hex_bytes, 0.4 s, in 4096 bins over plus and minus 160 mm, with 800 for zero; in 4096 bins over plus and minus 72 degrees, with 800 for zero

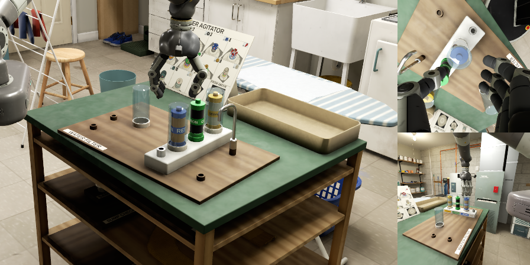R -37 525 1451, -3 100 0, -100 -3 5, 69, tips 0 -47 176, 30 45 178, 0 45 178, -30 45 178. Base. Camera 754, 2 41 91, 100 -5 0

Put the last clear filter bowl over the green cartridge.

57296B8778128213C489F800800800800800800800800800800800800800800800
